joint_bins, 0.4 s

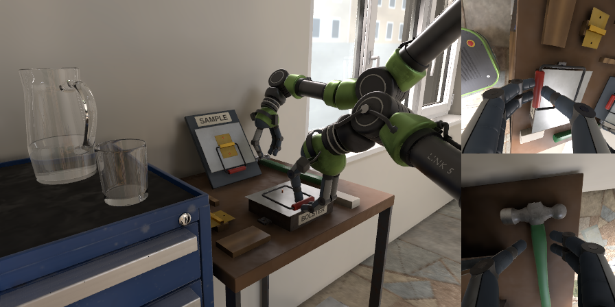R joints 21 37 58 40 -94 94, 668 -368 52, 0 0 -100, -36 -93 0, 36, tips 0 -27 145, 12 26 147, -12 26 146. L joints -43 -18 126 -28 -54 -149, 409 2 75, 33 -9 -94, 90 -28 34, 7, tips 0 12 143, 12 -12 145, -12 -13 146. Torso joints 638. Base. Camera 206 616 360, 50 -82 -28, -85 -52 -2

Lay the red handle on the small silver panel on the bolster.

128 128 128 128 128 128 74 128 128 128 128 128 128 128 128 128 106 135 114 112 125 147 0 128 129 129 128 128 128 128 128 128 128 128 128 128
